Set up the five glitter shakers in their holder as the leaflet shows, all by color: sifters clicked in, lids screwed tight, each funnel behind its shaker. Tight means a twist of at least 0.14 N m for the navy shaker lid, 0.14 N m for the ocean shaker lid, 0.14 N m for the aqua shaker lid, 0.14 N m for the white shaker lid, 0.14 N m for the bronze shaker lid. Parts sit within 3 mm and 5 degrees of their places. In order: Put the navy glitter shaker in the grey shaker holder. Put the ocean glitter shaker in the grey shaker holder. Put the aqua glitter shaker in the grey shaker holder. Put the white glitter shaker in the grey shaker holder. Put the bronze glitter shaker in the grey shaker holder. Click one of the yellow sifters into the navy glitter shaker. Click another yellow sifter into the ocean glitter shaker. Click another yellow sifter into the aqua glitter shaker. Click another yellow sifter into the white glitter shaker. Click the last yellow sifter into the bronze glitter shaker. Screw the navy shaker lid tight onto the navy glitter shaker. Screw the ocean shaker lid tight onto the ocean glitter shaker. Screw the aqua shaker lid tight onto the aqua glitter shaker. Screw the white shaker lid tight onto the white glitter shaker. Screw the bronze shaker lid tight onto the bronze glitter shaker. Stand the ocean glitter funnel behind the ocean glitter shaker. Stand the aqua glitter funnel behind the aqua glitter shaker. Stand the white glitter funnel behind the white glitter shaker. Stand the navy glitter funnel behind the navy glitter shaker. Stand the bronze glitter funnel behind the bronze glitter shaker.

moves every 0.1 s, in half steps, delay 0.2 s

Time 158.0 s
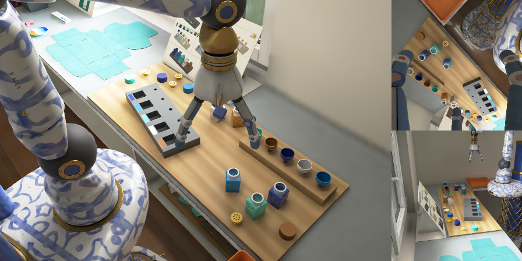C544 R506615369499600500415499552142t500418647i571541647m429541647e428537356

hold
B501503497
B502512488
B504524476
B507535465
B509544457
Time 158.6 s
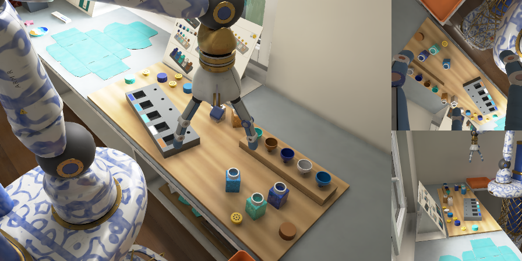C544 R504615369499600500416499554142t500418647i571541647m429541647e426537357

B510549452
B510551450
B510549451
B510545455
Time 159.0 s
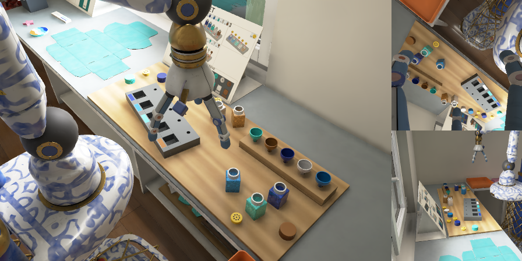C544 R492615373499600500424499565142t500418647i571541647m429541647e415537370

B508538463
B505529472
B503517484
hold
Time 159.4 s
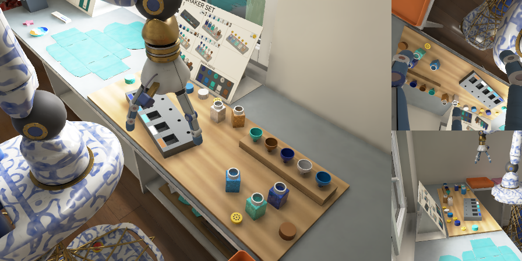C544 R481615377499600500432500574142t500418647i571541647m429541647e404537385

hold
hold
hold
hold
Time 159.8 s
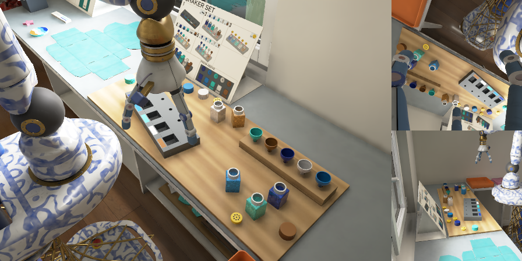C544 R480615378499600500434499575142t500418647i571541647m429541647e401537388

hold
hold
R521514502t500502500i498499500m502499500
R544530503t500508500i493496500m507496500
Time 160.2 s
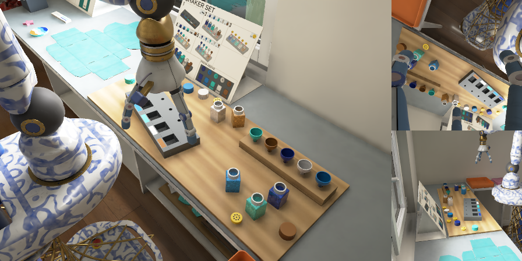C544 R480615378499600500434499575142t500418647i571541647m429541647e401537388

R567548506501502498500t500512500i490494500m510494500
R581556507501504498500t500511500i491495500m509495500
R588562508499504497500t500508500i491495500m509495500
R590564507499504497500t500506500i491495500m509495500
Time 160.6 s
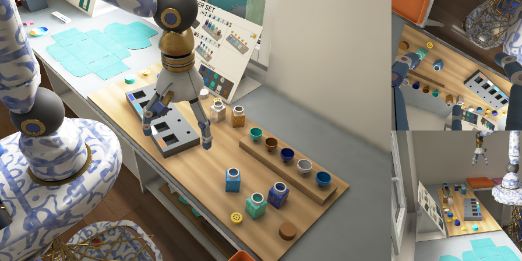C544 R491623379499600500434499575128t500428647i562536647m438536647e411536390

R590562507501504498500t500505500i491495500m509495500
R590562507501506498500t500505500i491495500m509495500
R592564507t500507500i491495500m509495500
R589564508499504497500t500508500i491494500m509494500
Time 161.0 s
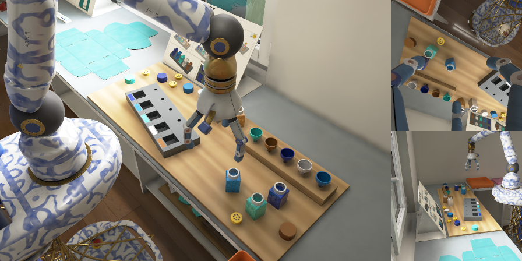C544 R510636380499600500436499577106t500436647i552530647m448530647e434541393

R589564508500504496500t500508500i490494500m509494500
R588566508502504496500t500508500i490494500m510494500
R584568506501504498500t500508500i490494500m510494500
R578570506499504497500t500508500i489494500m511494500
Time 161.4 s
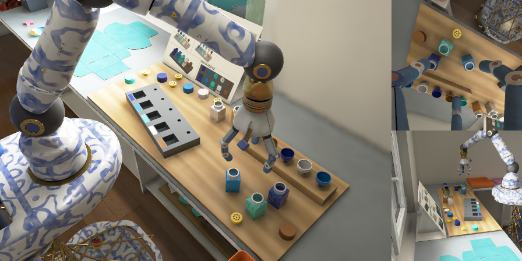C544 R529650382499600500439499579083t500446647i541523647m459523647e455551395

R567574506500504496500t500510500i495497500m505497500
R554578505502504496500t500512499i495497499m505497499
R535570504t500512499i497498499m504498499
R517556500t500503499i493496498m507496498
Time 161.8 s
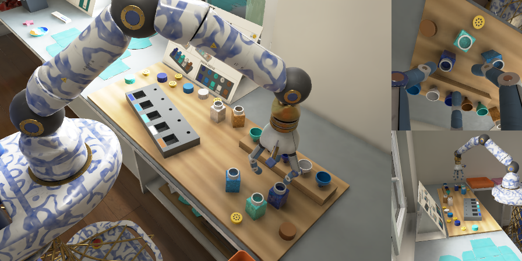C544 R545666383499600500441499581061t500457647i531518647m469518647e472566395

R506530500t500511497i481489494m519489494
R502510501t500503500i500500501m500500501
Rt500510498i492496497m508496497
Rt500498502i509506503m491506503
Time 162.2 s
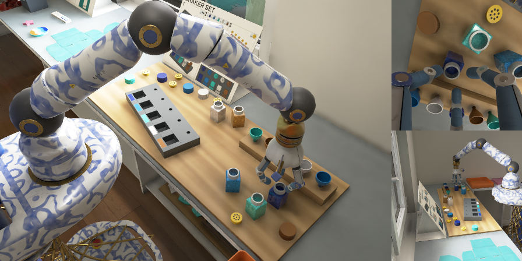C544 R548676383499600500441499581035t500468645i519511644m481511644e478574394

hold
hold
R507508492
R512518486
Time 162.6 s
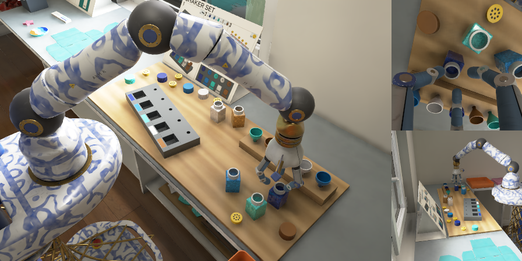C544 R548676383500600500441500581045t500468646i525515646m474515646e478574394

R511526489i501500500
R503526497
R500516500
hold
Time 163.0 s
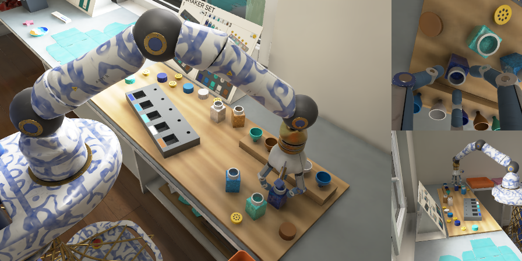C544 R550680381500600500441500581048t500468647i527516647m473516647e480577393

hold
hold
Rt500506500i495497500m505497500
Rt500512500i490494500m510494500
Rt500512500i489494500m510494500
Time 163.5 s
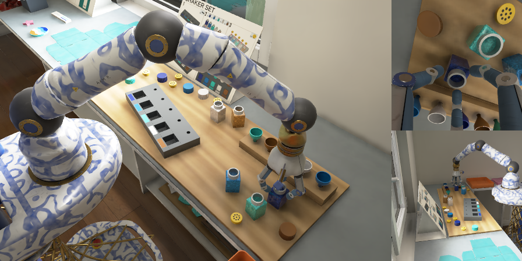C544 R550681381500600500441500581048t500468647i528516647m473516647e481578393

Rt500505499i493496498m507496498
Rt500509495i487493493m513492493
Rt500515492i481489489m520488488
R500486500t500514493i483491491m517490490
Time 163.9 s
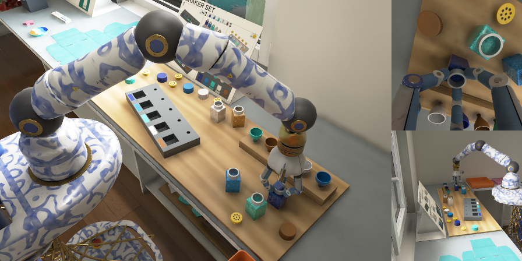C544 R550681381500600500441500581028t500478647i519511647m481511647e481578393

R497462501t500510496i487493494m514492494
R490436509498502499500m513492494
R480416522
R464418539500504500500t500512495i485492492m515490492
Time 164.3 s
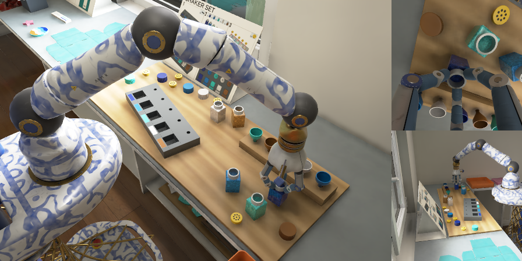C544 R550676381500600500442500581026t500479646i518510646m482511646e479576393

R447436556502506501500t500514494i483491491m518489490e447440535
R433460570501506503500t500516493i481490490m520488489
R427484578499504502500
R424498581499504502500t500515493i481490489m519488489
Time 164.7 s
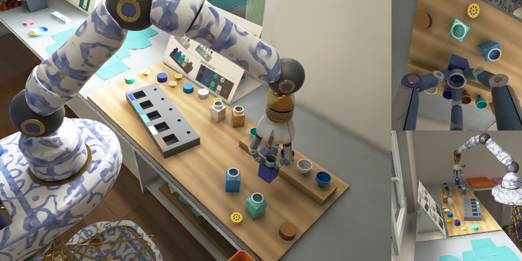C544 R541661391501600500445501583025t500479646i518510646m482511646e469563398

R424502581501506503500
R424502579501506503500
R424504579499506502500
R424504581499506502500
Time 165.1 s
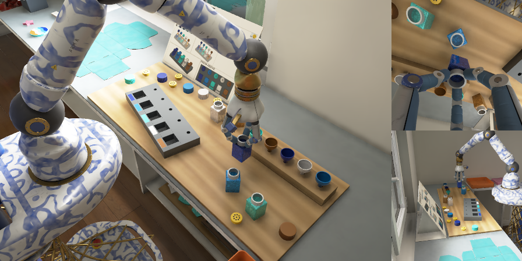C544 R525660408501600500448501585025t500480646i518510645m482511646e457554405

R424504581502504501500
R424504579502504501500
R425504577501506503500
R424504579501506503500
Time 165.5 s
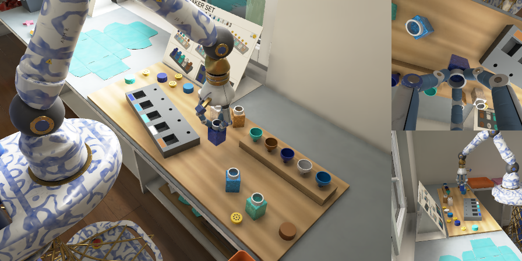C544 R508662425501600500451501587025t500480646i518510645m482511646e447548411

R423504579501506503500
R423504579
R424504579500504500500e465496529
R424504579500506500500e466498529
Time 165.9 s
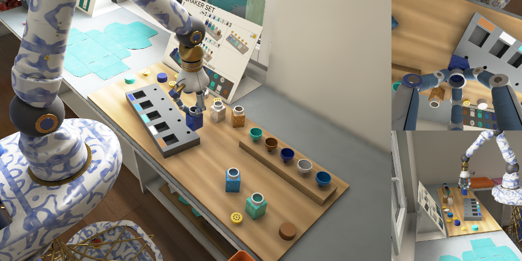C544 R492663442500600500455500589025t500480646i518510645m482511646e439546415

R424504579501506503500e470500527
R425504577501506503500
R424504579502506501500i481490490m519487489
R424504579502506501500
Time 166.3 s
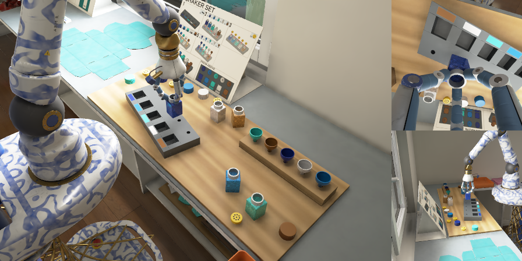C544 R476664460500600499459501591025t500480646i518510645m482511646e431545421

R425504577
R424504579502504501500
R424504579502506501500
R425504577
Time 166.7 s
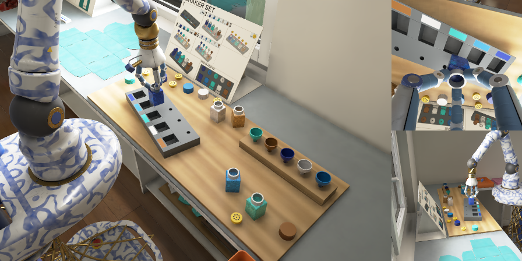C544 R460665477500600499462501593025t500480646i518510645m482510646e425546428

R426504576501504503500
R438512561
R461528538
R482528518
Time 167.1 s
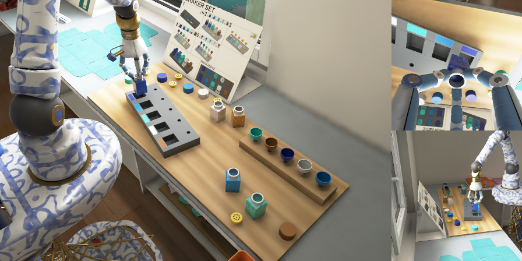C544 R444666494500600499466501594025t500480646i518510645m482510646e420550436

R495514507
hold
hold
hold
